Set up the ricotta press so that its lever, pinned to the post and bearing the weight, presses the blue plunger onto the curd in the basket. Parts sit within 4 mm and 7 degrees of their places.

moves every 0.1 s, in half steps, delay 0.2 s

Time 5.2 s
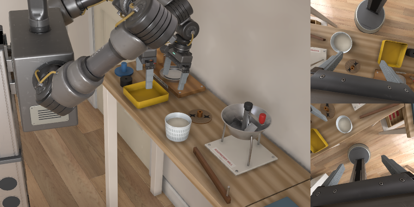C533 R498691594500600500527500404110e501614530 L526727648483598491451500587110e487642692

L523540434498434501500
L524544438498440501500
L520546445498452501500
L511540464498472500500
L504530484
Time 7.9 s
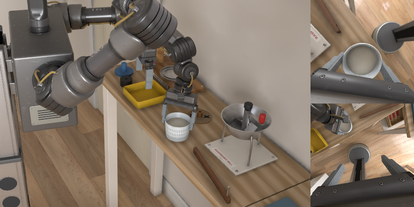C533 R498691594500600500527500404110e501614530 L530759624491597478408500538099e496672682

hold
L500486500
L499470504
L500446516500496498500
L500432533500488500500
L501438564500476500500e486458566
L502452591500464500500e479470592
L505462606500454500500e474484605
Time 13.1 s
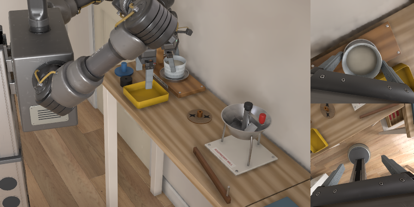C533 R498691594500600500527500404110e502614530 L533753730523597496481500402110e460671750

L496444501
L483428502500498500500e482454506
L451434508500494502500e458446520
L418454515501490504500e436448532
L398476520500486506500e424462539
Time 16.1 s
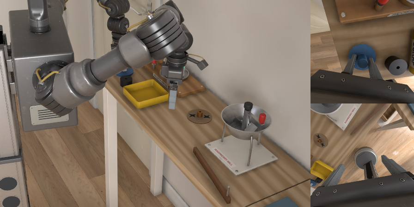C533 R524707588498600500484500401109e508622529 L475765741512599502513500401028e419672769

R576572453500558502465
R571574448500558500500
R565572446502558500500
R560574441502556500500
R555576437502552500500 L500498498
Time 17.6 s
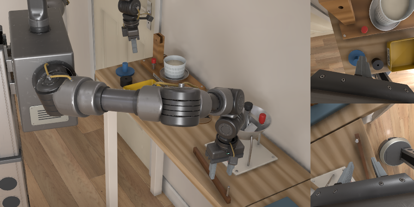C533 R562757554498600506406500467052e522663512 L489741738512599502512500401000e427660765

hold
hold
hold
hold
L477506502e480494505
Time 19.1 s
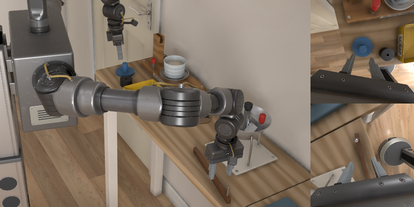C533 R562757554498600506406500466052e522663512 L471749740512599502513500401049e413664769

hold
hold
hold
L510524502500500500484
L519550505
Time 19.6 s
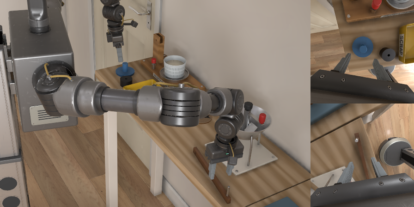C533 R562757555498600506406500466052e522663512 L471750740512599502513500401066e413665769

L524562504
L524556504e529530499
L516542502
L510524500
L504510499
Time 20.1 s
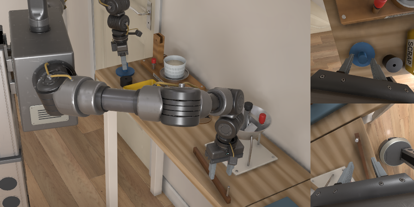C533 R562757555498600506406500466052e522663512 L476763741512599502514500401050e419670768

hold
hold
L500498502500500500460
L500498502500500500460
L500500500500500500460
L500500498500500500469
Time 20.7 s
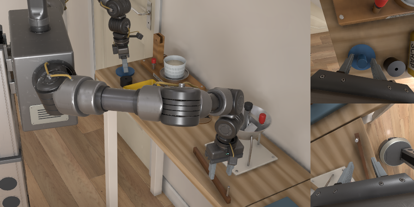C533 R562757555498600506406500466052e522663512 L477765741512599502513500401045e421672768

hold
L500500500
L500498500
L500488500
L500472500
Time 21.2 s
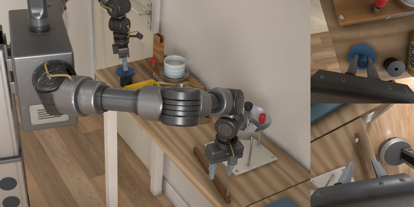C533 R562757555498600506406500466052e522663512 L477765741512599502513500401025e421671768

L507448498
L516426496
L537418491500502500500
L559420486
L574424483e561444470
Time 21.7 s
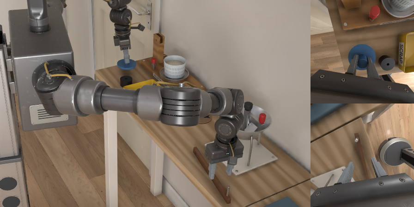C533 R562757555498600506406500466052e522663512 L479752740512599502513500401025e420667768

L581428481e565436463
L587436480500502500500e569436455
L589448481e574450452
L596460480500502498500e579466449
L600474479e581480446
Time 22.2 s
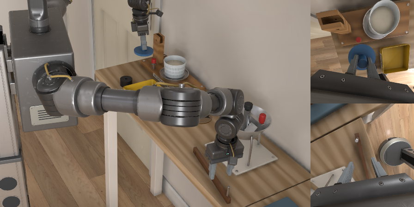C533 R562757555498600506406500466052e522663512 L500734736512599501512500401025e435653760

L604492479e585490441
L600508479500502500500e585506441
L583524481e572520450
L559536488e552524464
L530536495e529526484
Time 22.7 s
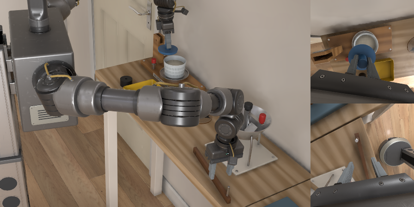C533 R562757555498600506406500466052e522663512 L526731731512599501510500401025e457648745

L511526499500500498500e513524499
L500516500
L498510501
L500504500
hold
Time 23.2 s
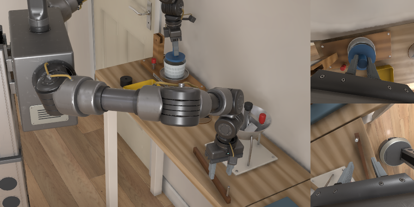C533 R562757555498600506406500466052e522663512 L532738730512599501510500401025e465654741

hold
L498500500
hold
L498508500
L500516500
L500522500
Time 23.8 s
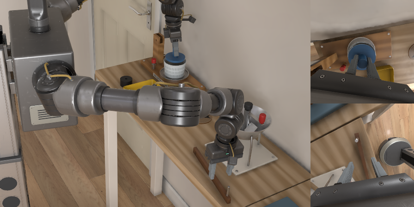C533 R562757555498600506406500466052e522663512 L532739730512599501510500401025e465655741

L500524500
L500520500
L498518500
L498514500
L500510500
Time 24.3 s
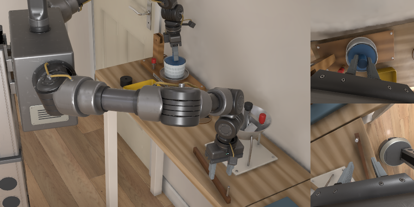C533 R562757555498600506406500466052e522663512 L532744730512599501510500401025e466658742

hold
hold
hold
R498522500500500500484 L498500500500500500523
R496544501
R496552501 L500500500
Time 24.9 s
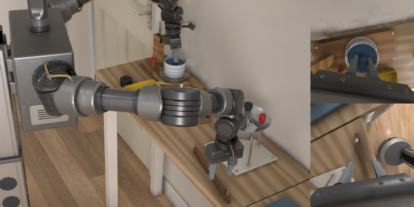C533 R562757555498600506406500466052e522663512 L532746730512599501510500401025e466659742

R498544501
R500532502
R500520502500500500464 L500498502
L498486501
R498502500 L498468500
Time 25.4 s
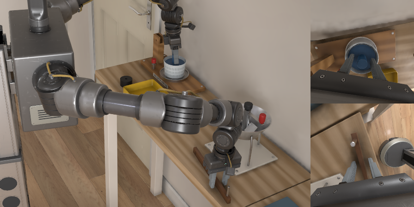C533 R561768555498600506406500466036e523669513 L532746730512599501510500401048e466659742

L491440496500502500500
L477418492500506500500
L448418485500516500500e454446519
L422432474502528500500e437446530
L408444463500536500500e432442526
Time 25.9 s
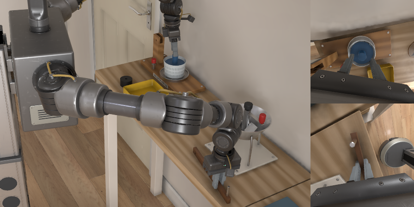C533 R561769555498600506406500466011e523670514 L530735729512599501508500400048e463653743

R500498500 L407450450500540502500e436446519
R500486500 L413456437500544502500e447460514
R500468500 L419462426500544502500e461470507
R499440504 L426470416500542502500e478472497
R495416513500502500500 L434478409500538502500e495474488
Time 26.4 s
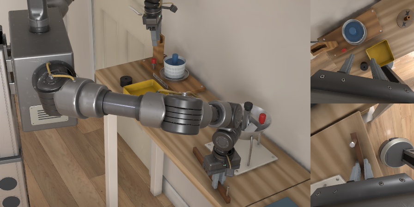C533 R561769555498600506406500466011e523670513 L508720718513599498476501403048e446639749

R487404534500506500500 L448486417500530502500e506478483
R476408554500510502500 L463492435500520502500e511482482
R473414567500512502500 L480498464498510501500e507490489
R471414573500514500500
R469416577500514500500
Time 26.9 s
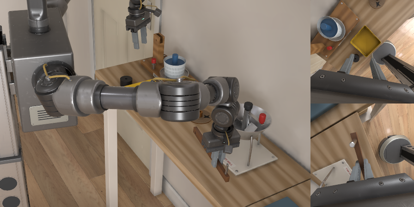C533 R558748561498600506405500470011e521658514 L493714697511599495449502414048e445633746

R466418578502514500500e495440546
R466422578502514500500e490432555
R467426574500512502500e491442553
R471436565500510502500e490452549 L500500498
R479454550502506500500e486454540
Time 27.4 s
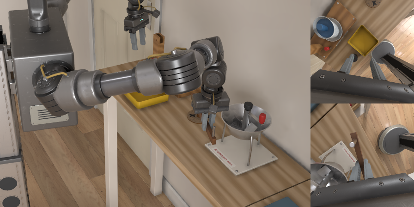C533 R550726581499600506401501483011e520642525 L492714696511599494448500415048e445633745

R489476528e488468524
R496492507
hold
hold
hold
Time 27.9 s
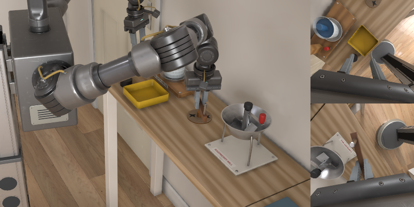C533 R545716592499600506401500488011e517633533 L492714695511599494448500415048e445633745

R500498502
hold
R500496502
hold
hold
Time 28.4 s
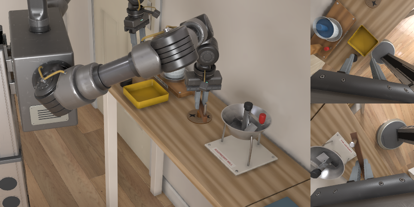C533 R545716592499600507401500488011e517633533 L492714695511599494448500415048e445633745

R500500500
hold
B500500503
B500500512
B500500524
R499498504 L497500503 B500500537
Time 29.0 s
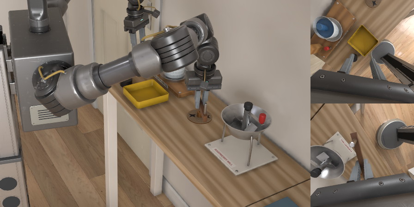C533 R545716593499600507401500487011e517633533 L492714696511599494448500414048e445633745

B500500548
R499498506 L497500505 B500500559
B500500566
R498500501 B501500571
B501500575
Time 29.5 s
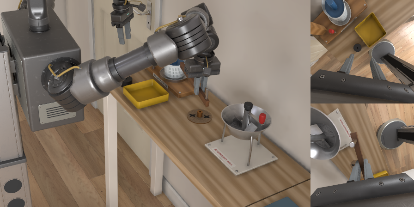C533 R546716618498600507404500470011e527633552 L475714710512599496464500407048e424633750

R500500500500500500500 B501500579
B500500577
B501500573
B501500568
B501500563
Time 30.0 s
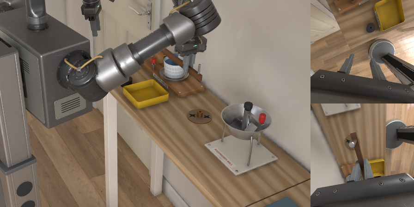C533 R537716658496600505417500445011e538633589 L444714727512599499491500400048e383633751

B501500553
B501500541
R501498496 B501500532
B500500519
L503498497
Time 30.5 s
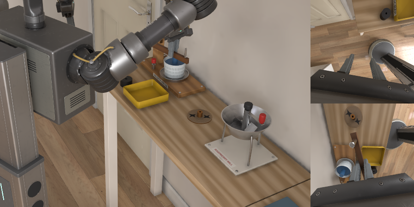C533 R524716684495600504429500429011e539633619 L419714733513599502511500401048e353633743

R503500497
hold
L502500500
hold
hold
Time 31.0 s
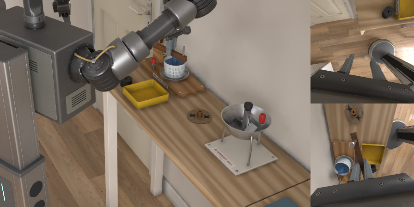C533 R523716686495600505431500428011e538633623 L417714732512599502513500401048e348633741

hold
hold
hold
hold
R515504522500504500500
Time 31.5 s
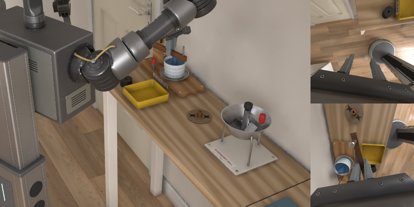C533 R523716686495600505431500428011e538633623 L417714733512599502513500401048e349633741

R532508547500510500500
R546514571500518500500
R550518589500524500500
R543520599500526498500
R533518601502526499500
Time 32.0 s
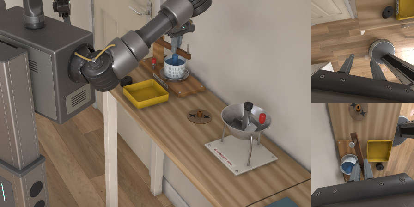C533 R530718697495600504424499435011e536635630 L417714733512599502513500401048e349633741

R518520593502522499500
R508524576500516498500
R502528548
R502528523502502499500
R502520507
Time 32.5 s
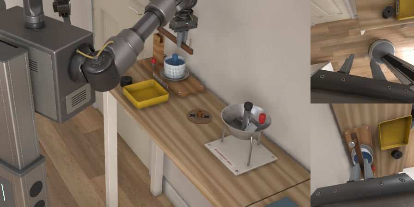C533 R536724720497600505413499450011e521646654 L417714733512599502513500401048e349633741

R502512500
R500508500
R498506500
hold
hold
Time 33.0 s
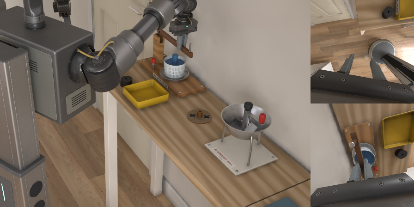C533 R536728722497600506413500450011e519650657 L417714732512599502513500401048e349633741

hold
hold
hold
R500500500
hold
hold
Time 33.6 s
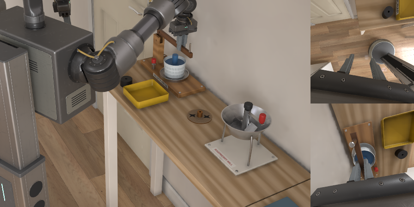C533 R536729722497600506413500450011e519650657 L417714733512599502513500401048e349633741

hold
R500500498
R499504498
R499508498
R498510500
R500510500
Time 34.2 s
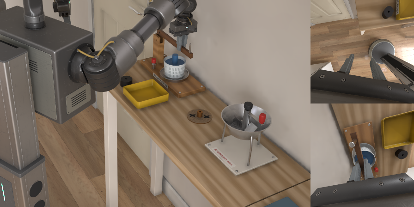C533 R536729722497600506413500450011e520651657 L417714733512599502513500401048e349633741

R500510500
R500510498
R500514498
R500516498496500499500
R498512501
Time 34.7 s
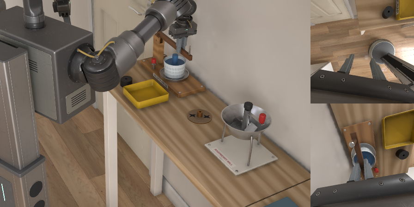C533 R536732722496600507413500450011e522652656 L417714733512599502513500401048e349633741

R500508500
R500508500
R500508498
R500510500
R500510500
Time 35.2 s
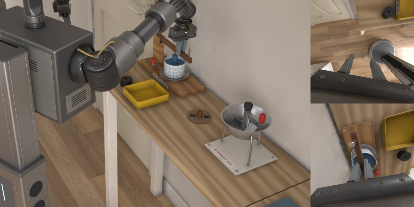C533 R536735722497600505413500450011e521654657 L417714733512599502513500401048e349633741

R500510500
R498508501
R497504503
R496500507
R496498507
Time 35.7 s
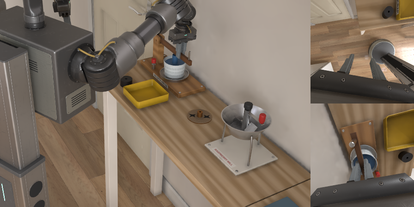C533 R536738722497600505413500450011e522656658 L417714733512599502513500401048e349633741

R494498509
R494500507
R500500500
R500500498
hold
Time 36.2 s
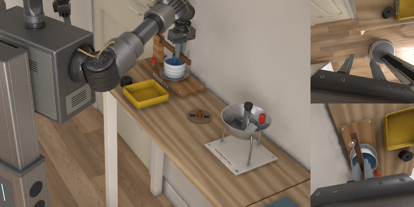C533 R535738723497600505413500451011e520656659 L417714732512599502513500401048e349633741

hold
hold
hold
L526500502500498498500
R500502500500500500523 L558500506501496496500
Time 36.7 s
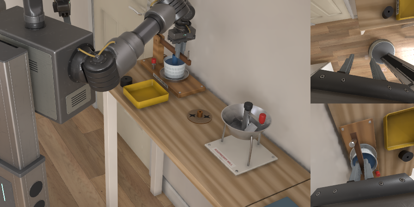C533 R535738723497600505413500450011e520656659 L417714733512599502513500401048e348633741

L589500508501494496500
L605502510501494494500
L611508509500492492500
L611512511500492490496e586508495
L611516511503490488500
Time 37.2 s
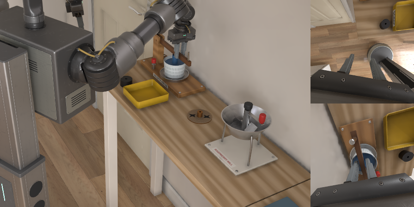C533 R535738723497600505413500451028e520656659 L433714735515599503517500401048e363633742

R498498500 L609520511503490488500
R500488500 L609528509503490488500
R500470500 L609532511503488488500
R497440495 L606538512505488487500
R489422485 L602540511505490487500e577538480
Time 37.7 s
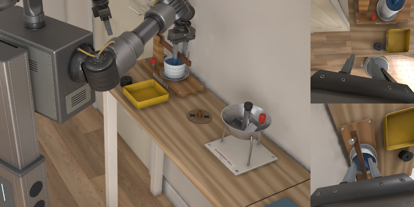C533 R535737723497600505413500450034e520656659 L462719738523597506525500403044e386638740

R472430456498498500500 L598546510505490489500e578542476
R453452424498496500500 L598550510502490490500e579550472
R447468406496494499500 L598556510504490491500e578556470
R444476402496492499500e543448418 L595560509504492491500e574560467
R442480403496492499500e531452425 L576558509504494493500
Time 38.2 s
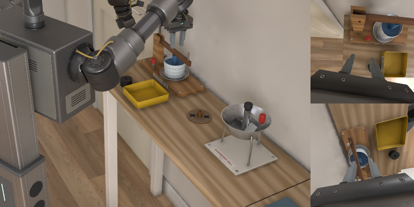C533 R530722714498600505414500449034e525643649 L489731741531594511535500406044e408649735

R438482402494492499500e526464430 L556554508503496495500
R436480402494492499500e522472437 L532542506
R439480405496494499500e518476443 L512530503
R450484418496496501500e514480454 L501520502500500498500
R464488439496496501500 L500512502
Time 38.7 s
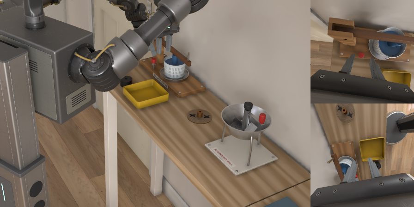C533 R515716689500600502418501443034e534632630 L507745743535593515539500408044e424663727

R480494466
hold
R498502500
L500500500
L500502500
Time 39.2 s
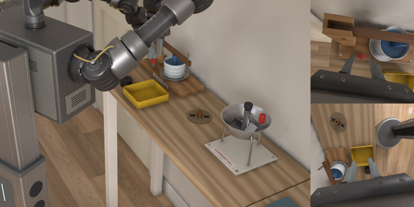C533 R507713675500600500419500441034e536629622 L507748743535592515539500408044e424665728

L503514503
L509528506
L513534507
L513528505
L509520504
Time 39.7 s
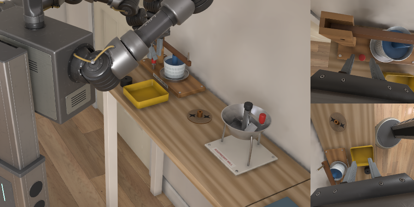C533 R507714675500600500419500441034e536629622 L508751744535592515539500408044e425667727

L503512503
L500506500
hold
hold
L500500500500498500460
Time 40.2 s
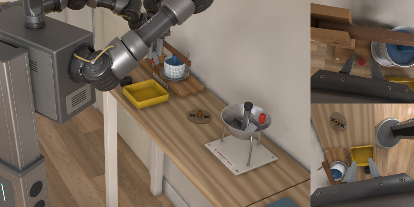C533 R507714675500600500419500441034e536629622 L510756745535592515539500408044e427672725

L500500500500498500460
L500498500500500500460
L500498500500500500472
hold
hold
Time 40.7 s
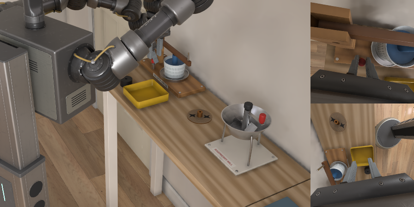C533 R507714675500600500419500441034e536629622 L510756745535592515540500408020e427672725

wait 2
L500486500
L498470500502502499500
L496454499507512498500
L493446496511524497500
L491458496520538495500e466450520
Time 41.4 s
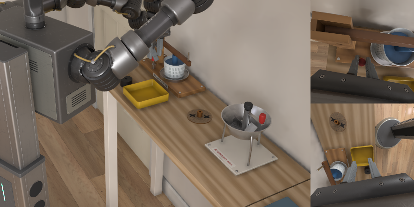C533 R507714675500600500419500441034e536629622 L510752745536592516539501408020e427670725

L489476495529550493500
L486488497535556492500
L488492497537556493500
L488494497537554493500
L488494497539554493500e467494525
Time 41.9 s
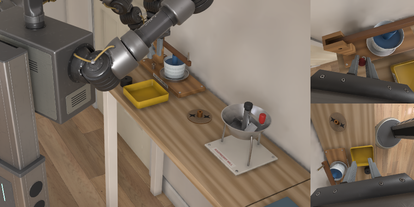C533 R507714675500600500419500441034e536629622 L507744744548585520500523403020e419659731

L488494499543552494500e468496523
L490494500545550495500e467506525
L490494500544548497500e469508523
L489494501546548497500e467512525
L489494501549546496500e464522528
